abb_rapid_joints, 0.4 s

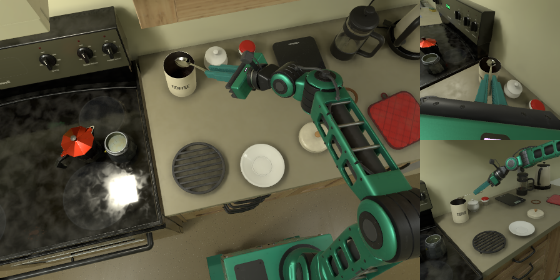R joints 14 9 12 107 -36 17 159, 899 123 197, 57 57 -59, 71 -71 0, 10. Camera 415 236 1023, 31 -7 -95, -22 -98 0
MoveAbsJ [13.7,9.3,12.2,106.9,-36.5,16.9,158.6], vmax, fine, tool0;
g_MoveTo 10.2;

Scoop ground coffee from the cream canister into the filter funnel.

MoveAbsJ [11.8,11.4,12.6,108.2,-32.8,15.3,157.1], vmax, fine, tool0;
g_MoveTo 0.0;
